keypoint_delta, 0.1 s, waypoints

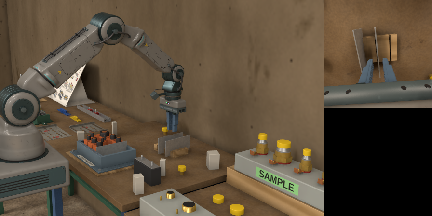R 46 529 1682, 1 100 0, -63 1 78, 20. Base. Camera 629, 0 26 97, 100 -1 0

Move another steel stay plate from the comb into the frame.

R501521499500501500500501500 B500500500
